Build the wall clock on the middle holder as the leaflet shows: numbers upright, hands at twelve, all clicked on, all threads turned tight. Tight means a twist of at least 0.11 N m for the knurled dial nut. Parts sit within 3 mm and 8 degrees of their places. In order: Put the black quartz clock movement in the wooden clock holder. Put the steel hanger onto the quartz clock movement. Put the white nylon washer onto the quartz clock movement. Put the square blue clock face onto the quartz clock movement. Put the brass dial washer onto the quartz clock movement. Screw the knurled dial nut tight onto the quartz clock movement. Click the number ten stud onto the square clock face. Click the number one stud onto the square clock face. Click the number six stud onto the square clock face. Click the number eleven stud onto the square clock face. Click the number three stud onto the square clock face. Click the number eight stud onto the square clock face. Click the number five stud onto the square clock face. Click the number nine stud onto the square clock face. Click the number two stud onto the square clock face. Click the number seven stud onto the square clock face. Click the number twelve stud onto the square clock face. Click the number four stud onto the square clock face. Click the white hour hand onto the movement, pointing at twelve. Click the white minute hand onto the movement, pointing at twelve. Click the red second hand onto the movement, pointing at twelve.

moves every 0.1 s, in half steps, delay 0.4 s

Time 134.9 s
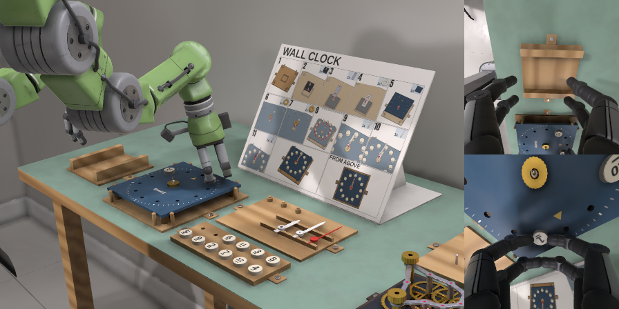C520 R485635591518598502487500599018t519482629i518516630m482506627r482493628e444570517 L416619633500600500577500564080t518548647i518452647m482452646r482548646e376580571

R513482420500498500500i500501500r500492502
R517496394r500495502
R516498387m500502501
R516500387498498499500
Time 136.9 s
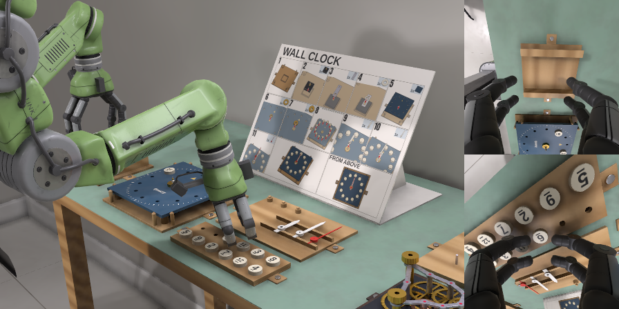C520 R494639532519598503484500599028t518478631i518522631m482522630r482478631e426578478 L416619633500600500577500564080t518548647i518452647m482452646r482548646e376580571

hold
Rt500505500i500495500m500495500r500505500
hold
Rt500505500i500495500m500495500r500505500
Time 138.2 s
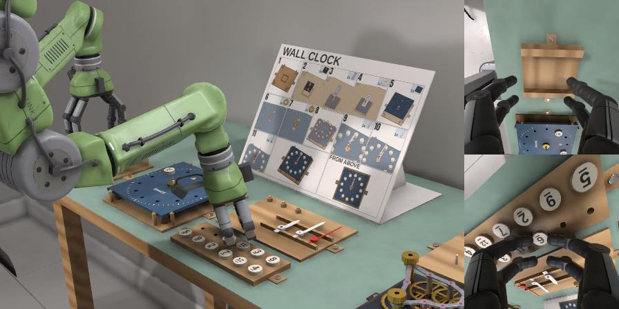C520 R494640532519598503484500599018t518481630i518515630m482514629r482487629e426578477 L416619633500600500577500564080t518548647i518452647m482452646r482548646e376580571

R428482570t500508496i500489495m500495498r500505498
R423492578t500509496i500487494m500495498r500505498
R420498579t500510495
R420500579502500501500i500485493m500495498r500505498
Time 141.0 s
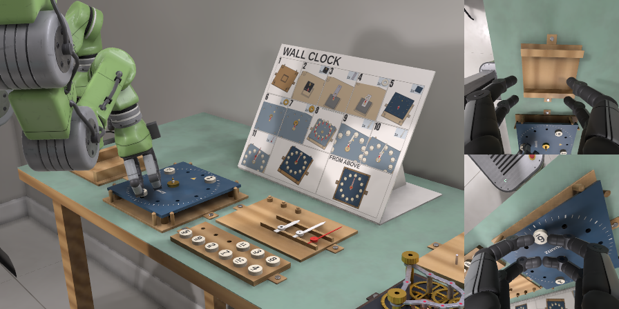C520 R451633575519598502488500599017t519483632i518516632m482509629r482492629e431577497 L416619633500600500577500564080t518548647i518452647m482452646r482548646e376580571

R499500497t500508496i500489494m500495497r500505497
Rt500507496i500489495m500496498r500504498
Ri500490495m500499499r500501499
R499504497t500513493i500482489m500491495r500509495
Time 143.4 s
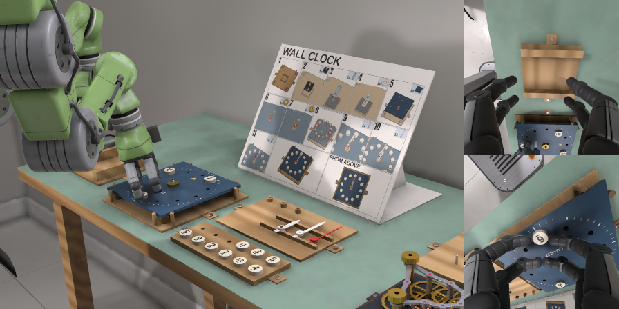C520 R451634575519598502488500599024t519477630i518518630m482509628r482492627e431577496 L416619633500600500577500564080t518548647i518452647m482452646r482548646e376580571

R576500419t500502501
R576500419498498499500
R576500419
R578500420499498497500
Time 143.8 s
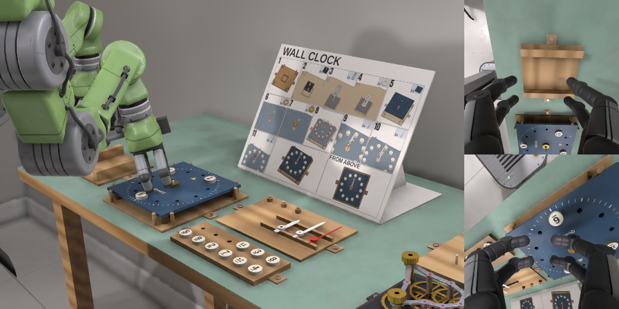C520 R458628567518598503487500599029t518476630i518521630m482521630r482479630e431577490 L416619633500600500577500564080t518548647i518452647m482452646r482548646e376580571

R578500420
R576500419m500501500
R576504419498498499500
R578508420
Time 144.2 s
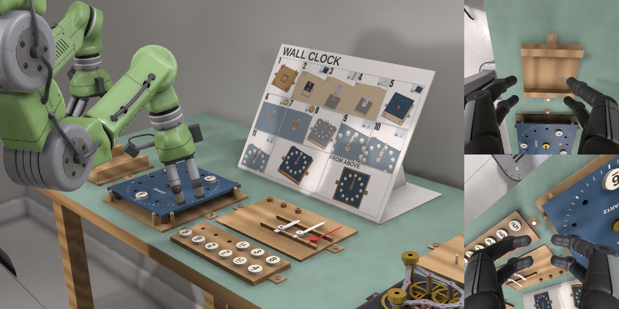C520 R474628551518598503486500599027t518478631i518522630m482521630r482479630e429577480 L416619633500600500577500564080t518548647i518452647m482452646r482548646e376580571

R564520433
R543538453
R523546476
R510540490
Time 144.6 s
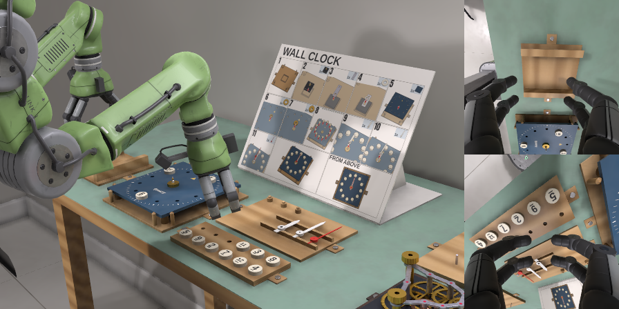C520 R490628535518598504484499599027t518478631i518522630m482522630r482479630e426577477 L416619633500600500577500564080t518548647i518452647m482452646r482548646e376580571

R500530496501498498500
R498520499
R498512499
R500506500
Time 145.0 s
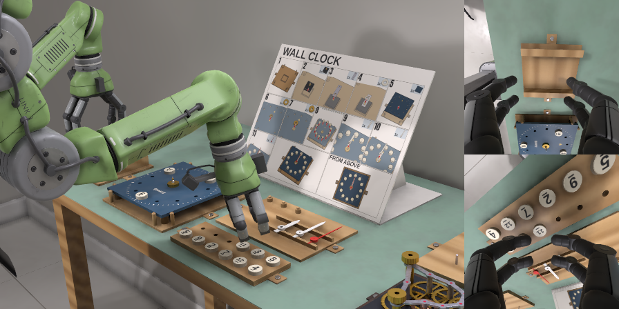C520 R500635525518598503484500599027t518478631i518522630m482522630r482479630e426578478 L416619633500600500577500564080t518548647i518452647m482452646r482548646e376580571

R498504499
hold
hold
hold
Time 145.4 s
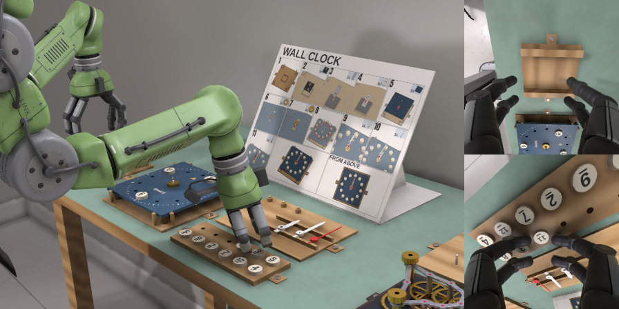C520 R500640524519598504483499599027t518478631i518522630m482522630r482479630e425578478 L416619633500600500577500564080t518548647i518452647m482452646r482548646e376580571

Rt500505499i500496500m500495500r500504500
hold
Rt500505500i500496501r500504501
Rt500503500i500496500m500495500r500504500
Rt500498500i500500501m500495500r500504500
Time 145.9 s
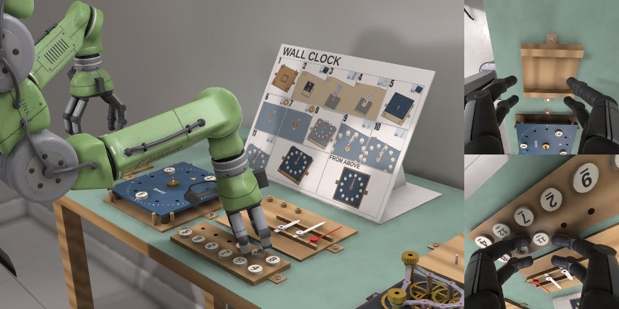C520 R500640524519598504483499599027t518478631i518522630m482522630r482479630e425578478 L416619633500600500577500564080t518548647i518452647m482452646r482548646e376580571

Rt500501498i500494498m500495498r500505498
R500494500
R500482500t500504498i500493497m500497498r500504498
R498464503t500504499m500497499r500503499
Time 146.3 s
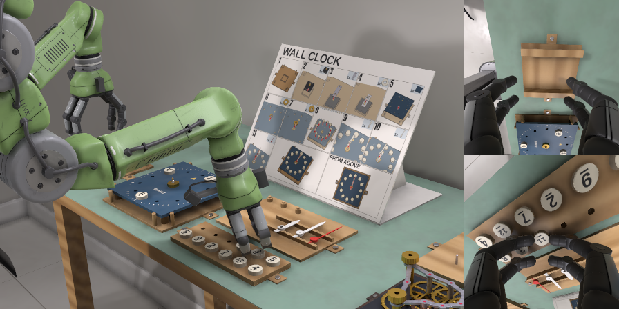C520 R500640524519598504483499599019t518483631i518518631m482516630r482483630e425578478 L416619633500600500577500564080t518548647i518452647m482452646r482548646e376580571

R495444509t500505498i500494497m500497499r500503499
R487444534t500506498i500492497m500496499r500504499
R476462569t500507497i500491496m500496498r500504498
R468482597t500508496i500490495m500496498r500505498
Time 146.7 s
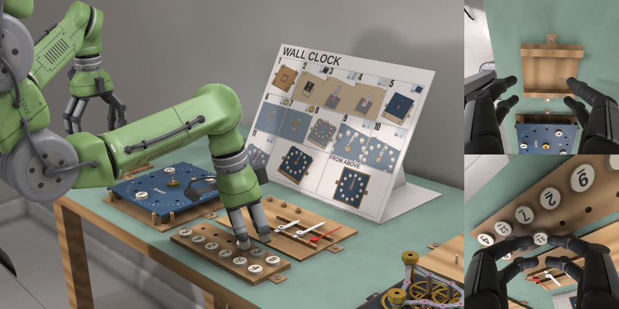C520 R500638525519598504483499599018t518482630i518516630m482512629r482488629e425578478 L416619633500600500577500564080t518548647i518452647m482452646r482548646e376580571

R463494605t500509496i500488495m500496498r500505498
R462498607t500510495i500487494m500496498
R463500605i500486493m500496498r500504498
R463498605i500485492m500495498r500504498
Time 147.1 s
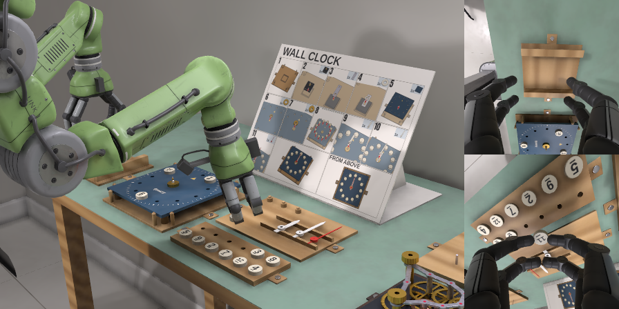C520 R497629534519598504483500599017t518483631i518516631m482508627r482492627e428577480 L416619632500600500577500564080t518548647i518452647m482452646r482548646e376580571

R463498605t501511494i500484492m500494498r500505498
R463498605t501510494i500485492m500495498r500504498
R464500604t500508495i500488494m500498499r500502499
R464498604502500501500t500506496i500490495m500501500r500499500
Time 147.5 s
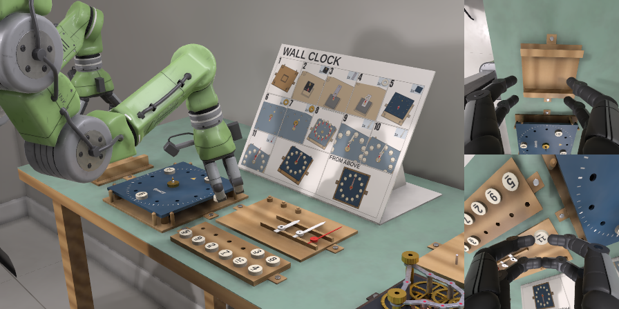C520 R489628556519598503483500599017t518483631i518517631m482507627r482494627e435577489 L416619633500600500577500564080t518548647i518452647m482452646r482548646e376580571

R464498604t500505497i500492496m500502501r500498501
R465498602i500493497m500503501r500497501
R466498596t500504498i500494498m500503502r500497502
R472500581502500501500i500495498m500503502
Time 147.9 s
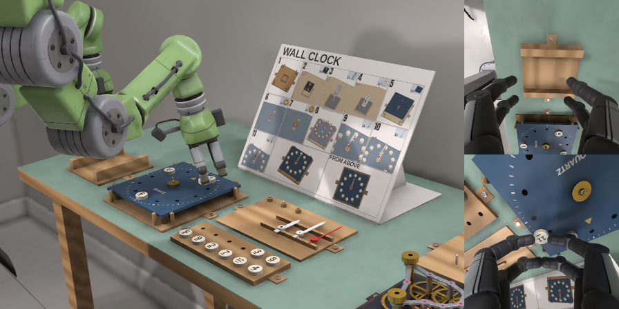C520 R482629578519598503483500599017t519483632i518516632m482506627r482494627e439574504 L416619633500600500577500564080t518548647i518452647m482452646r482548646e376580571

R481502558
R489508531i500494497m500501500
R497510510
R499512497t500504497i500493496m500499499r500501499
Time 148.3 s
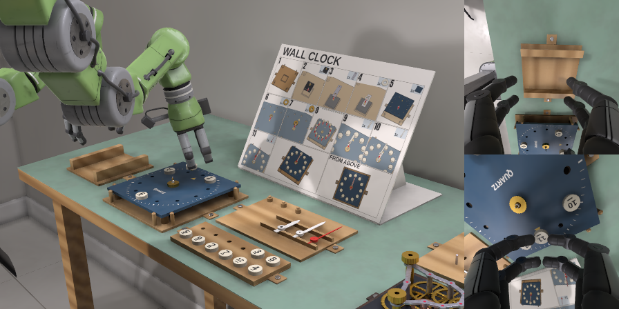C520 R475628599519598503484501599017t519483631i518517632m482509629r482491629e441568521 L416619633500600500577500564080t518548647i518452647m482452646r482548646e376580571

R500508496t500505497i500492496m500498499r500502499
R500506496t500506496i500490495m500496498r500503498
Rt500508496i500488494m500495497r500505497
hold
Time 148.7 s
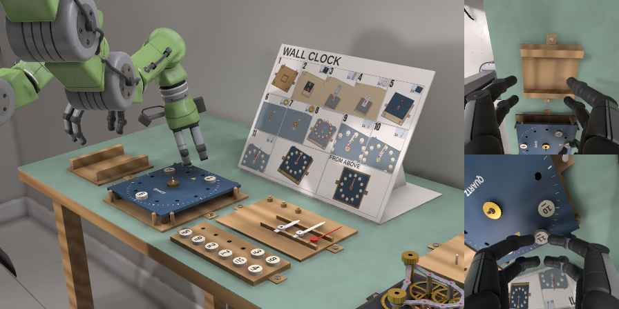C520 R473630606519598503484500599017t519483631i518517632m482510629r482490629e441564529 L416619633500600500577500564080t518548647i518452647m482452646r482548646e376580571

Rm500498499
Rt499507496i501490495m500499500r500501500
Rt499506497i501491496m500501501r500499501
Rt500505497i501492496m500502501r500498501
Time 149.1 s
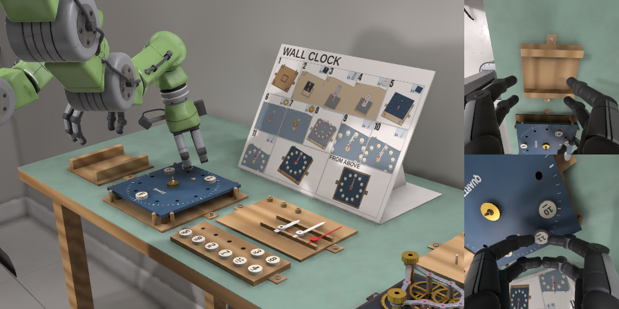C520 R473632606519598503484500599017t519483631i518516632m482507627r482493627e442564529 L416619633500600500577500564080t518548647i518452647m482452646r482548646e376580571

Rt500504497i501494497m500503501r500497501
Rt500504498i501494498m500503502r500497502
Ri501495498
R500496496t500505497i501492496m500499500r500501500
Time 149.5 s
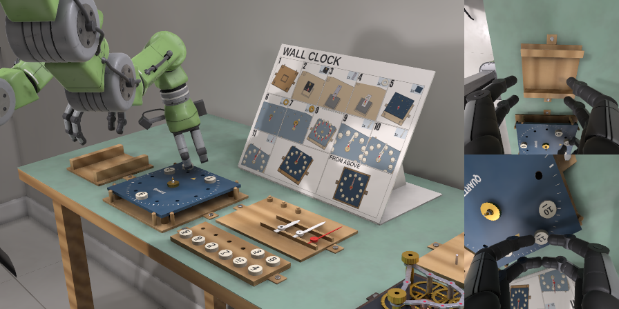C520 R473632605519598503484500599017t518483632i518516632m482507628r482493628e442564529 L416619633500600500577500564080t518548647i518452647m482452646r482548646e376580571

Ri501492496
R499498497i501492496r500501499
R499502497500504500500
R498504496500508500500t500504498
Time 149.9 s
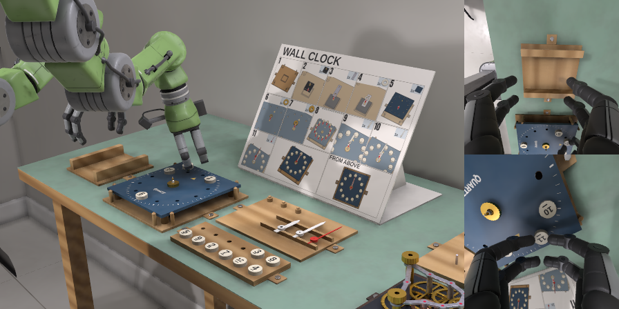C520 R473632605519598503484500599017t518484631i518517632m482510629r482490630e442564529 L416619633500600500577500564080t518548647i518452647m482452646r482548646e376580571

R498506496i501492496
R499506497500504500500t500505498
R499506497
R499506497
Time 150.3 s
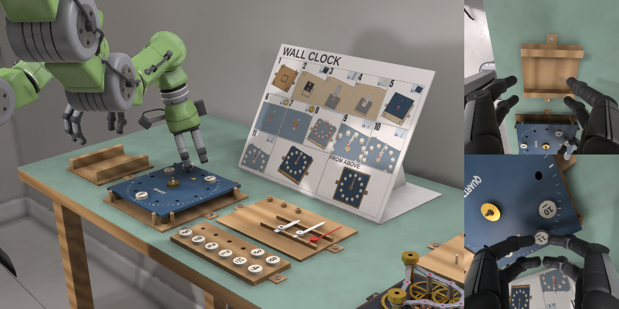C520 R473632605519598503485500599017t518484631i518517632m482509629r482491629e442564529 L416619633500600500577500564080t518548647i518452647m482452646r482548646e376580571

Rt500504497
Ri501493496m500501500r500499500
Rt500504498i501493497
hold
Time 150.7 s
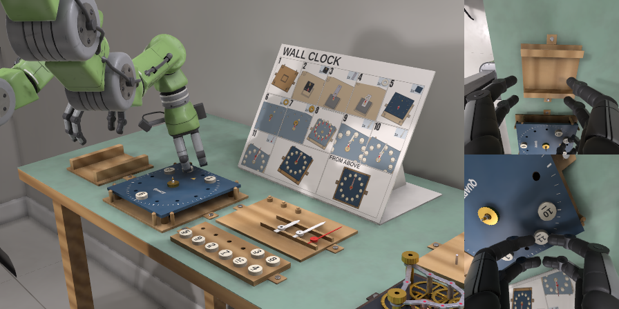C520 R472633605519598502488500599017t518484631i518517632m482509629r482491629e442564529 L416619633500600500577500564080t518548647i518452647m482452646r482548646e376580571

R499500497t501508496i500488494m500495498r500505498
R500508496t501516490i500476484m500484489r500517489
R499518493t500525481i500466471m500474477r500527477
R498528492t500528477i500462465m500473474r500528474
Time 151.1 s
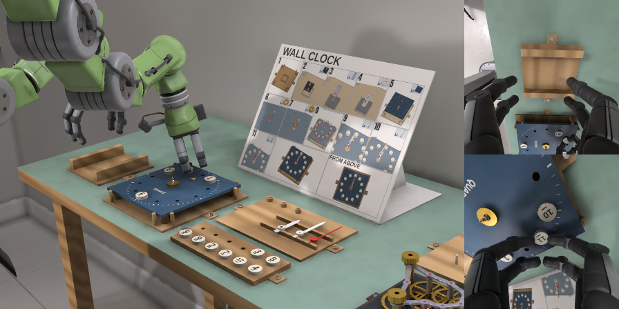C520 R472634605519598502488500599017t518483631i518516632m482509629r482490629e442564529 L416619633500600500577500564080t518548647i518452647m482452646r482548646e376580571

R499534490r500527475
R499534490m500473476
R499532490t500527479
Ri500461467
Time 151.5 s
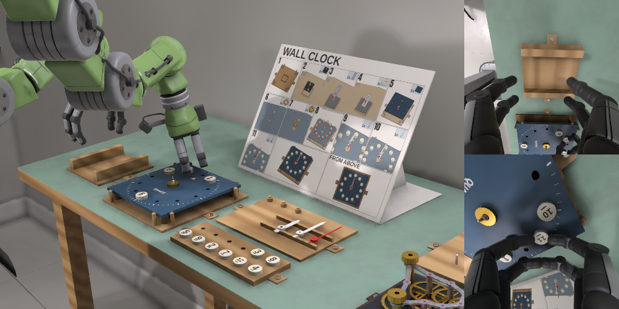C520 R473634605519598503488499599017t520484631i518517631m482506626r482495626e442564529 L416619632500600500577500564080t518548647i518452647m482452646r482548646e376580571

hold
R499530490t500522486i500468477m500478483r500522482
R498522492t500508496i500486494m500491495r500509495
R499512493t500499500i500499500m500499500r500501500
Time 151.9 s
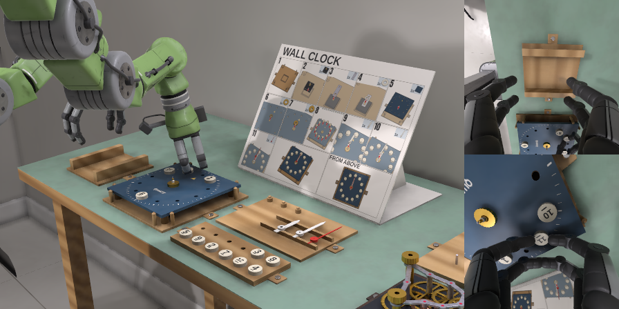C520 R472635605518598504488499599017t518484630i518517630m482506626r482495627e442564530 L416618632500600500577500564080t518548647i518452647m482452646r482548646e376579571

R499504495t500499500i500501501m500501500r500499500
R498498496t500498500i500502501m500502500r500498500
R498494496t500497500i500503501m500502499r500498499
R499490495t500495500i500506500m500507500r500493500
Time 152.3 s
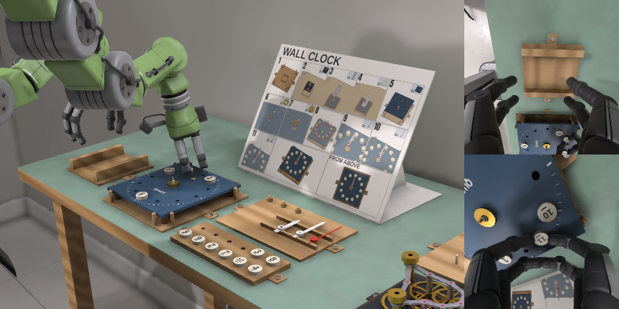C520 R473635605518598503488499599017t518483630i518517630m482505627r482495627e442564530 L416619632500600500577500564080t518548647i518452647m482452646r482548646e376580571

R499474493t500495501i500507500m500512502r500488502
R502460488t500497501i500504500m500512503r500488503
R517464459t500500501i500501500m500509503r500491503
R530482423t500501500i500499500
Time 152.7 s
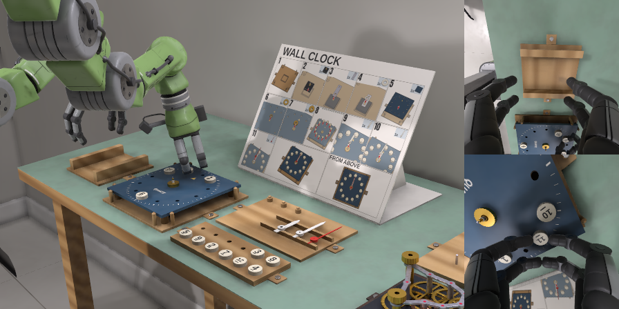C520 R472634605518598502488500599022t518480630i518518631m482508627r482492627e442564530 L416619633500600500577500564080t518548647i518452647m482452646r482548646e376580571

R538496397
R539498391
R540500389m500501500r500499500
R541500392
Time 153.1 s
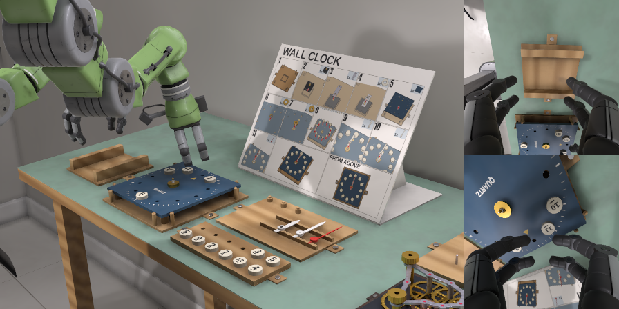C520 R474628600519598502488500599030t518477631i518523631m482520630r482480630e441565526 L416619633500600500577500564080t518548647i518452647m482452646r482548646e376580571

R540502394498500499500
R540502394
R540502394
R541500392
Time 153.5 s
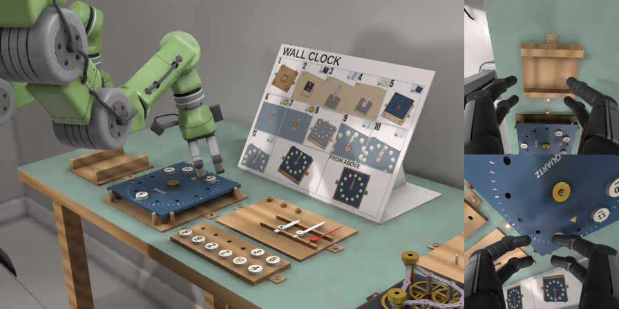C520 R483628579518598503488499599028t518478630i518522631m482521630r482479631e441573508 L416619633500600500577500564080t518548647i518452647m482452646r482548646e376580571

R538500393
R538500393
R540500394
R540502394
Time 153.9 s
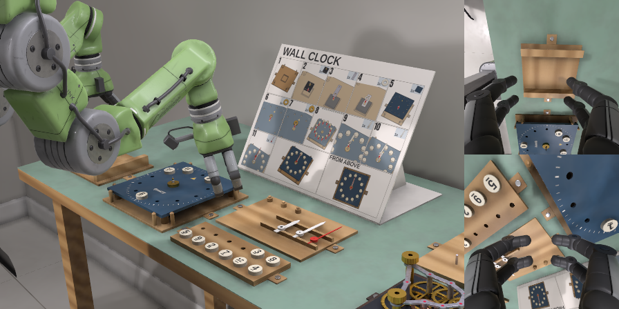C520 R491628558519598503487499599028t518478630i518522631m482522630r482478631e437576493 L416619633500600500577500564080t518548647i518452647m482452646r482548646e376580571

R539506396498500499500
R537512399
R528528422
R517544450
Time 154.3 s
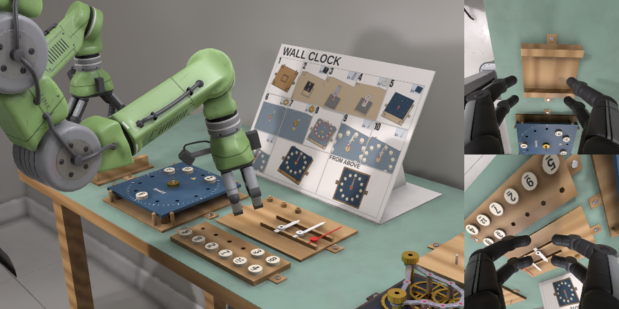C520 R499628536518598503487499599028t518478630i518522631m482522630r482478631e432577483 L416619633500600500577500564080t518548647i518452647m482452646r482548646e376580571

R508546477
R502536492
R498526499
R498518499
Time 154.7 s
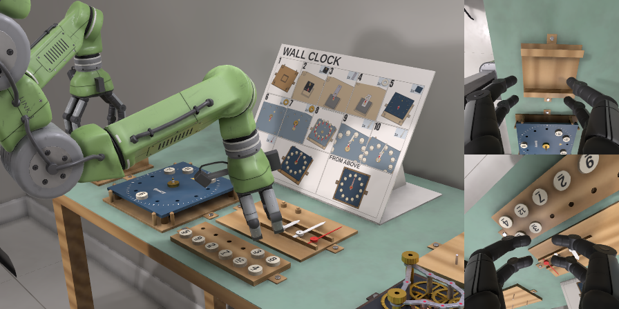C520 R506632518518598503487499599028t518478630i518522631m482522630r482478631e427577479 L416619633500600500577500564080t518548647i518452647m482452646r482548646e376580571

R498510499
hold
R498502499
hold
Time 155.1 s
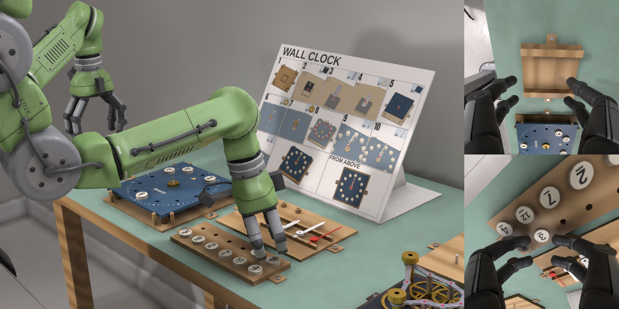C520 R507639517519598502487500599028t518478630i518522631m482522630r482478631e426578479 L416619633500600500577500564080t518548647i518452647m482452646r482548646e376580571

hold
hold
hold
hold
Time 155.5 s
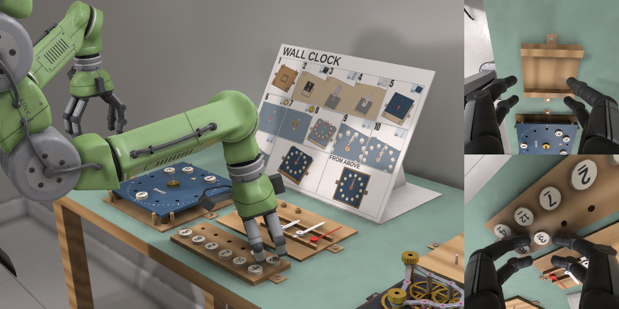C520 R506640517519598502488500599028t518478630i518522631m482522630r482478631e426578479 L416619633500600500577500564080t518548647i518452647m482452646r482548646e376580571

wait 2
R500500500t500505500i500495500m500495500r500505500
hold
Rt500505500i500495500r500505500
R498498499t500503500i500495500m500495500r500505500
Rt500498500i500499500m500498500r500502500
Rt500501498i500494497m500496498r500505497
R498494499t500503498i500493497m500495498r500505498
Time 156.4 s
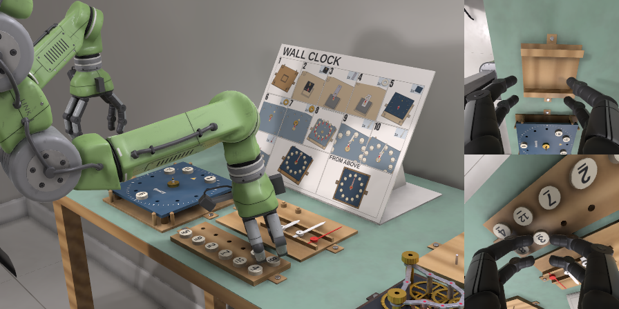C520 R507640517519598502487500599021t518482630i518519631m482518630r482482631e427579479 L416619633500600500577500564080t518548647i518452647m482452646r482548646e376580571

R498482499r500505498
R496464502t500504499i500494498m500496499
R492444509t500505498i500493497m500496499r500504499
R481444533t500506498i500491497m500496499r500504499
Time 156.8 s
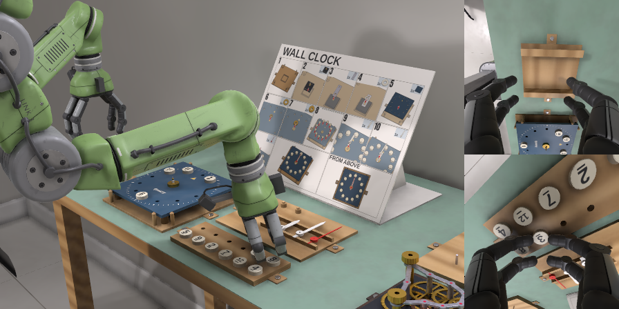C520 R507640517519598502487500599018t518482630i518516630m482514629r482486629e427578479 L416619633500600500577500564080t518548647i518452647m482452646r482548646e376580571

R467462566t500508497i500490496m500496498r500505498
R453482591t500509496i500489495m500496498r500504498
R450494600t500510495i500487494m500496498r500504498
R450498600i500486493m500495498r500504498
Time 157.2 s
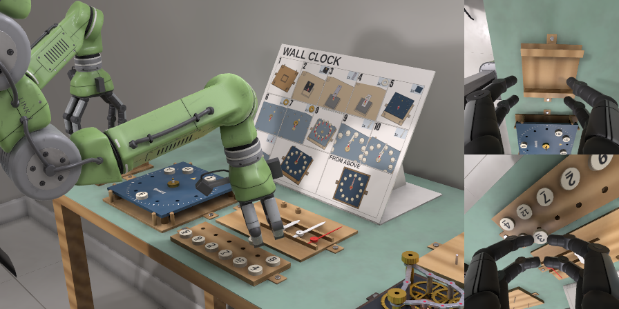C520 R506632518519598502487500599017t518482631i518516630m482509628r482491628e426578479 L416619633500600500577500564080t518548647i518452647m482452646r482548646e376580571

R448500599t500510494i500485492m500495498r500505498
R448500599m500494498
R448500599502498501500t500509495i500486493m500497499r500504499
R449498598t500507496i500489495m500499500r500501500
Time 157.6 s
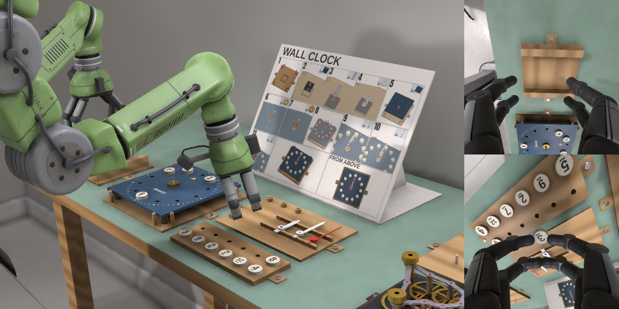C520 R497628537519598502488501599017t518483632i518516632m482507627r482494627e430577481 L416619633500600500577500564080t518548647i518452647m482452646r482548646e376580571

R452500592t500506496i500491495m500501500r500499500
R462500575t500505497i500492497m500502501r500498501
R472504553i500493497m500503501r500498501
R483508530t500504498i500494497r500498501
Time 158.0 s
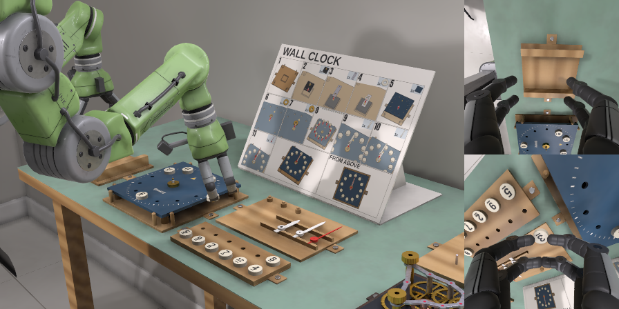C520 R486628557519598502487501599017t518483632i518516632m482506628r482494628e434577489 L416619633500600500577500564080t518548647i518452647m482452646r482548646e376580571

R494512510i500495497m500503501r500498501
R500510500t500503498r500498501
R499508497i500495498r500498501
R499506497
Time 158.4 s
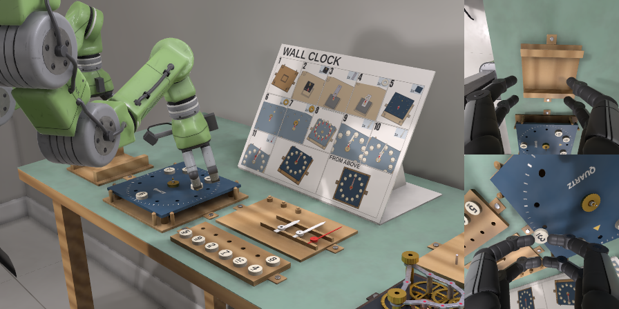C520 R479629571519598502487501599017t518483631i518516632m482509629r482492629e437576499 L416619633500600500577500564080t518548647i518452647m482452646r482548646e376580571

Rt500505497i500492496m500498499r500502499
Rt500506497i500490495m500495498r500505498
Rt500507496i500488494m500494497r500506497
hold
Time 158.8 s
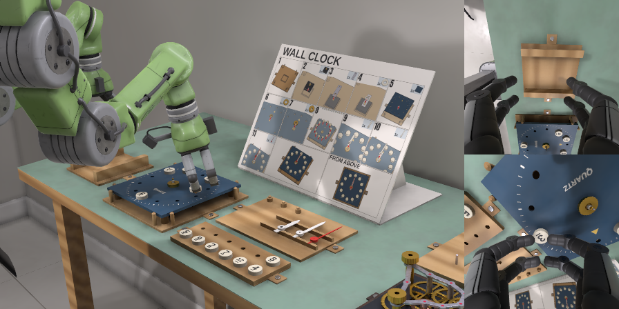C520 R478631572519598502487500599017t518483631i518516632m482511629r482490630e437576500 L416619633500600500577500564080t518548647i518452647m482452646r482548646e376580571

R499500497500502500500t500506497i500490495m500499500r500501499
R500502496500506500500t500505498i500492496m500501501r500499501
R500504496500508500500t500504498i500493496m500502501r500498501
R499506497i500494497m500503501r500497501
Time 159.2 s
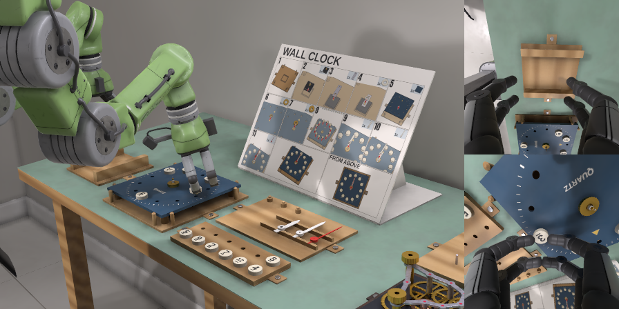C520 R479632572519598502487500599017t518483631i518516632m482507628r482494628e437576500 L416619633500600500577500564080t518548647i518452647m482452646r482548646e376580571

R499508497m500503501
R499506497t500503498i500495498r500498501
R499504497m500502501r500498501
Rt500504498i500494497m500500501r500500501
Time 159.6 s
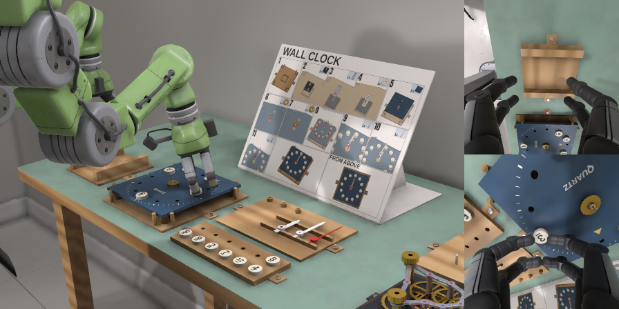C520 R479632572519598501491500600017t518483631i518516632m482508628r482492629e437576500 L416619633500600500577500564080t518548647i518452647m482452646r482548646e376580571

Rt500505498i500492496m500498499r500502499
Rt500506497i500490495m500496498r500504498
hold
R499504497t500512493i500481489m500489493r500511493
